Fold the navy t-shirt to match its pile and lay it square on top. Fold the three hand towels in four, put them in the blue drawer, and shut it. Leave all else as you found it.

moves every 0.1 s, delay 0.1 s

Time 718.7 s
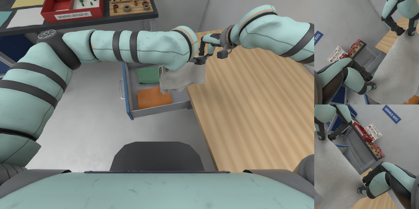C565 R550587344495599509451490587005t512522605i518540605m502540606e626546271 L513587331498599510517510402004t513479605i518463604m505461605e446552305 E500557

B543511533
B535508526
B525506519
B515504511
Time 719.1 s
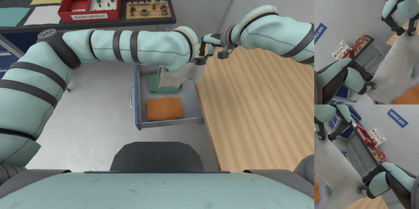C565 R551587343495599509451490587005t513522605i518540605m502540606e626546272 L514587330498600510517510402004t513479605i518463604m505461605e445551305 E500557

hold
hold
hold
R499499500500499500500
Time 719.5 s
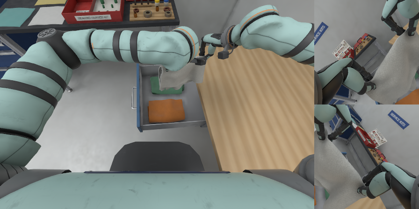C565 R551586343495599509451489587005t513522605i518540605m502540606e625546276 L514586330498599510517511402004t513479605i518463604m505461605e444551308 E500557

hold
hold
hold
hold
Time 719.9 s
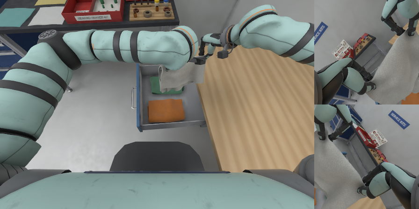C565 R551587344495599509450490586005t513522605i518540605m502540606e624546276 L514587331498599510517510402004t513479605i518463604m505461605e444552307 E500557

hold
hold
hold
hold
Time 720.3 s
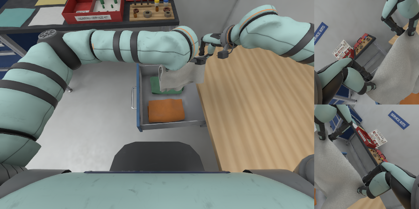C565 R551587344495599509450490586005t513522605i518540605m502540606e624546276 L514587331498599510517510402004t513479605i518463604m505461605e444552308 E500557

hold
hold
hold
hold
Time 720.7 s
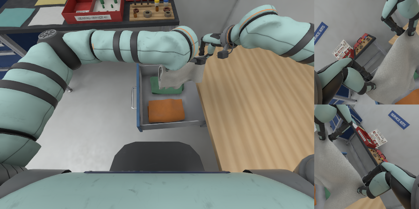C565 R551587344495599509450490586005t513522605i518540605m502540606e624546276 L514587331498599510517510402004t513479605i518463604m505461605e444552307 E500557

hold
hold
hold
hold
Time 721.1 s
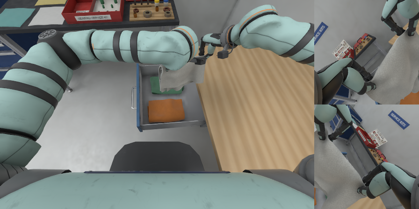C565 R551587344495599509450490586005t513522605i518540605m502540606e624546276 L514587331498599510517510402004t513479605i518463604m505461605e444552307 E500557

hold
hold
hold
hold
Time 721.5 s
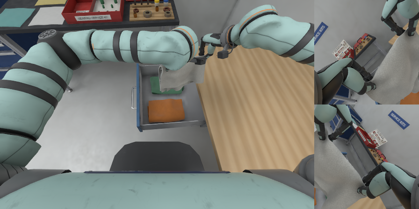C565 R551587344495599509450490586005t513522605i518540605m502540606e624546276 L514587331498599510517510402004t513479605i518463604m505461605e444552307 E500557

hold
hold
hold
hold
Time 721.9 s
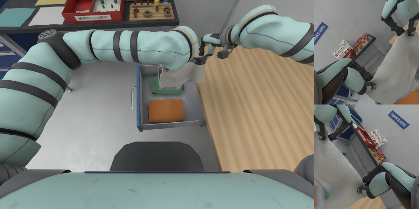C565 R551587344495599509450490586005t513522605i518540605m502540606e624546276 L514587331498599510517510402004t513479605i518463604m505461605e444552307 E500557

hold
hold
hold
hold
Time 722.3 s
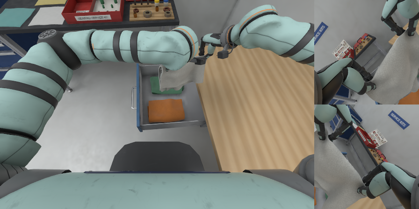C565 R551587344495599509450490586005t513522605i518540605m502540606e624546276 L514587331498599510517510402004t513479605i518463604m505461605e444552307 E500557

hold
hold
hold
hold
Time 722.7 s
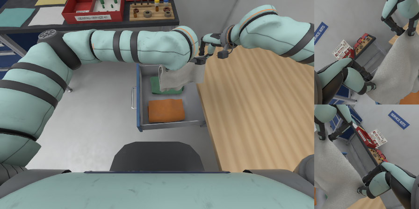C565 R551587344495599509450490586005t513522605i518540605m502540606e624546276 L514587331498599510517510402004t513479605i518463604m505461605e444552307 E500557

hold
hold
hold
R495499495499502500500 L494499498499502500500
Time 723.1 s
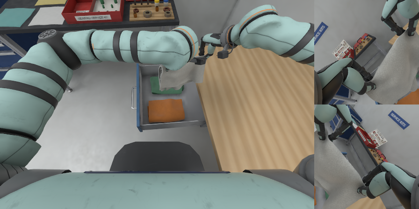C565 R551587344495599509450490586005t513522605i518540605m502540606e624546276 L514587331498599510517510402004t513479605i518463604m505461605e444552307 E500557

R490501490499504499500 L488500496498504500500
R485502485498506498500 L483502494498506499500
R483504482497508498500 L480505492497508499500
R484506480496509498500 L480507491496509500500
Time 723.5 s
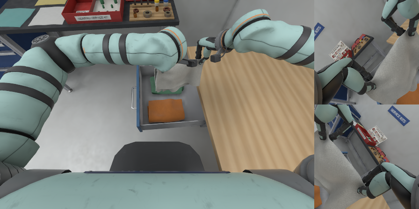C565 R546588339497600507457493590005t513522605i518540605m502540606e623546278 L508588329500600508510508401004t513479605i518463604m505461605e438554307 E500557

R486508479495509498500 L483508490495508500500
R489510479494507498500 L487510489493506500500
R491512479493504497500 L490512488492505500500e488516493
R492514480493503497500 L492514486492504500500
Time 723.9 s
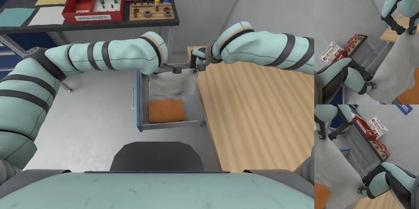C565 R541593330500600499468501595005t512522605i518540605m502539606e620547283 L502593325500600499498499400004t513479605i518463604m505462605e429561304 E500557

R493516481493504498500 L493516486493504501500
R495517481492504498500 L495517486493504501500
R496517482492503498500 L496518486492503500500
R498519484493502497500 L498519486492502500500
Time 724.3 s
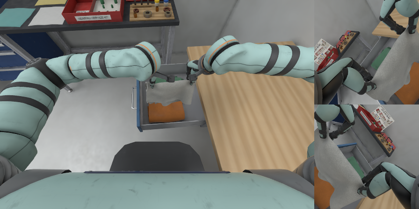C565 R539601322503599488473513596005t512522605i518539605m502539606e617549286 L500601319499599488492488401004t514479605i518463604m505462605e425567301 E500557

R499520485493502497500 L500520486492502501500
R500520486492501498500 L500521487492501501500e501518494
R501522487492500498500 L501521488492500500500
R501522488493500498500 L501522488493500500500
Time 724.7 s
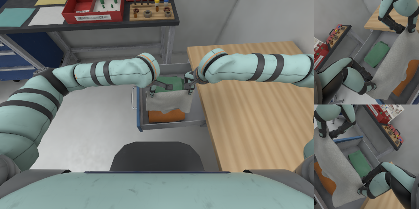C565 R539610315506597476476524594005t512521605i518539604m502539606e615553287 L499610313498597476491476404004t514479605i518463604m505462605e424573299 E500557

R500521489494500498500 L500521489494500501500
R499517492495500499500 L500517491495500501500
R500512494496500499500 L500512493496500500500
R500506496 L500505496
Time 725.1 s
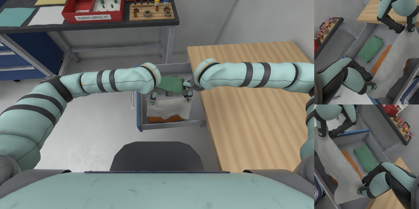C565 R539619311508594468477533591005t511521605i518539604m502539605e613558287 L500619308497594467491467406004t514479605i518464603m505462605e425579296 E500557

L499501498499500500500
L499499499
hold
hold
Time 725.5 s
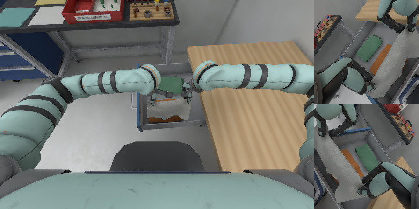C565 R539620311509594467477534591005t511521605i518539604m502539605e613559287 L500620308497594466491466407004t514479605i518464603m505462605e425580296 E500557

hold
R500498500
hold
hold
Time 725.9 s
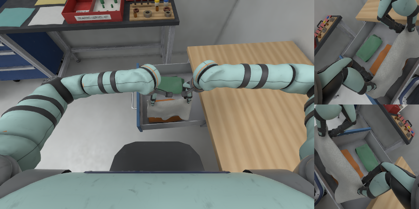C565 R539620311509594467477534591005t511521605i518539604m502539605e613559287 L500620308497594466491466407004t514479605i518464603m505462605e425580296 E500557

hold
hold
hold
hold
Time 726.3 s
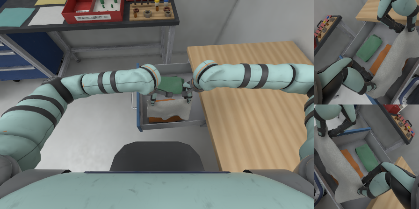C565 R539620311509594467477534591005t511521605i518539604m502539605e613559287 L500620308497594466491466407004t514479605i518464603m505462605e425580296 E500557

hold
hold
hold
hold
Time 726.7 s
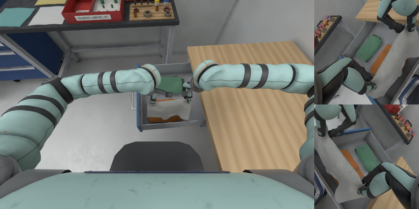C565 R539620311509594467477534591005t511521605i518539604m502539605e613559287 L500620308497594466491466407004t514479605i518464603m505462605e425580296 E500557

hold
hold
hold
R500502498498500500500 L500502498499500500500
R500507498497500499500 L500506497497500500500
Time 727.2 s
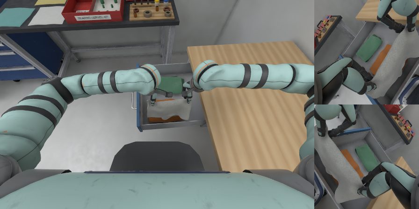C565 R539620311509594467477534591005t511521605i518539604m502539605e613559287 L500620308497594466491466407004t514479605i518464603m505462605e425580296 E500557

R500511498496500498500 L500511497495500501500
R500515498494500498500 L499515499494500501500e502512493
R500516500494500499500 L499516501495500500500
R499516502496500499500 L499516502496500500500
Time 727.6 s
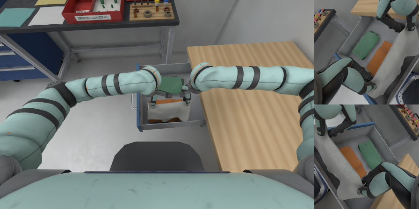C565 R539627310510591460478542588005t511521605i518538604m502539605e611562288 L500626307496591459491458410004t513479605i518464603m505462605e426584294 E500557

R499515505497500499500 L499515505497500500500
R499514508497500499500 L499514508497500500500
R499513509497500499500 L498514509497500500500
R499513509498500499500t504526491 L498513509497500500500
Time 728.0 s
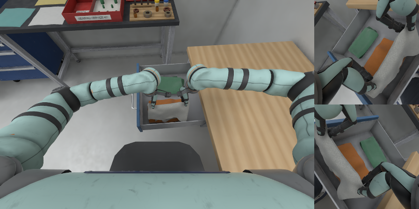C565 R539634313512588455478547586005t511521605i518538604m502539605e609566289 L500634310496588454491453412004t513479605i518464603m505462605e427588292 E500557

R499513510498500500500 L499512510498500500500
R499512510498500500500 L499512511498500500500
R499511511498500499500 L498512511498500500500
R498512511498500499500 L498512511498500501500
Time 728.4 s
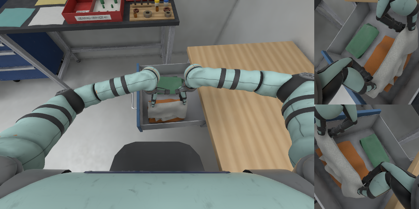C565 R539640318512587451478550584005t511521605i518538604m502539605e605569290 L499640315495586450491450414004t513479605i518464603m505462605e429590291 E500557

R498512511498500499500 L499512511498500501500
R499512511497500499500 L499512511498500500500
R499512511497500499500 L498512511497500500500
R499511511498500499500 L498512510497500500500
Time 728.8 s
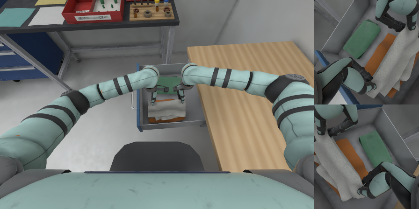C565 R538646323514584447479555581005t511521605i518538604m502539605e600573292 L499646320495584446492446416003t513479605i518464603m505462605e432591290 E500557

R499511511498500499500 L499511511498500500500
R499512511498500500500 L499512511498500500500
R499512511498500500500 L498512511497500500500
R499512511497500499500 L499512510497500500500
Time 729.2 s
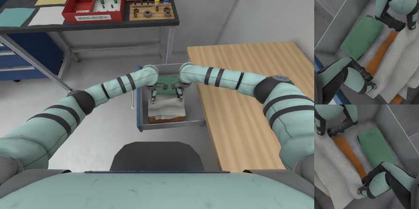C565 R538652329514582444480558579005t511521605i518538604m502539605e594576293 L498652325494581442492442419003t513479605i518464603m505462605e436592291 E500557

R499512511497500499500 L499512511498500500500
R499512511498500499500m502492496 L498511511498500500500
R499511511498500499500 L498511512498500501500
R498510511498500499500 L499510512498500501500
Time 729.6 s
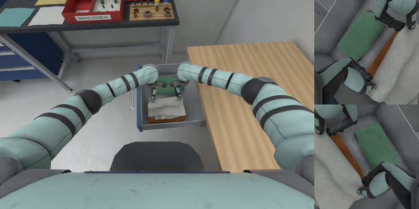C565 R538658334515578440480562576005t512521605i518538604m503539606e587580295 L498658331494578438492438422003t513479605i518464603m505462605e443592291 E500557

R499508510498500499500 L500508509498500500500
R499505507 L499505506499500500500
R499502502 L499502502
hold
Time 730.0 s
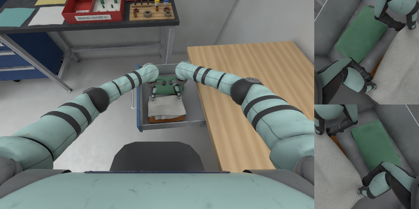C565 R537662338516576438481564574005t512521605i518538604m505539606e579582296 L498662334494576436493436424003t513479605i518464603m505463605e450590292 E500557

hold
R500498499
L499499499
R500501500 L499501500
R500503502 L499502501
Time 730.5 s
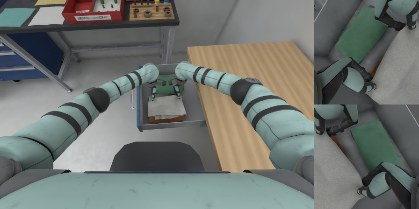C565 R537662338516577438481564574005t512521605i518538604m505539606e579582296 L498662335494577436493436424003t513479605i518464603m505463605e450590292 E500557

R500504502 L499503502
R500503502 L499503502
L499501501
R500499499
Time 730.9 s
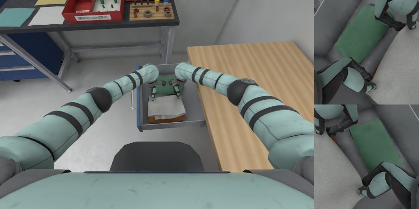C565 R537664339516577438481564574005t512521605i518538604m505539606e576583296 L498664336494577436493436424003t513479605i518464603m505463605e453590292 E500557

L500499498
hold
hold
Lt502475492i498511494
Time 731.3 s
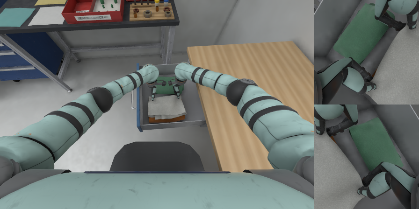C565 R537664339516577438481564574005t512521605i518538604m505539606e576583296 L498664336494577436493436424003t513479605i518464603m505463605e454590292 E500557

Rt502519494i499495497m499499497 Lt501482495i499502498m499499499
R499498499t501505498i500511501m499510499 L499497499t500495499i501486503m499485501
Rt501495500i500522502m499522500 Lt500504499i501475502m499474502
R500498499t501492500i500520501m500520500 Lt499507500i500477501m500480501
Rt501491500i500519499m500518499 Li499481499m500486499
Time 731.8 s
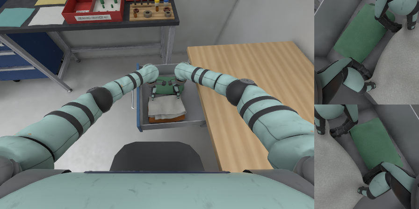C565 R537664339516577438481564574019t512521604i518553606m504553606e576583296 L498664336494577436493436424020t513479604i518448606m504445606e454590292 E500557

Rt500496500i500508499m500507499 Li500492500m500495499
Ri500502500m500502500 Lt500501500i500498500m500498499
Ri500499500
hold
hold
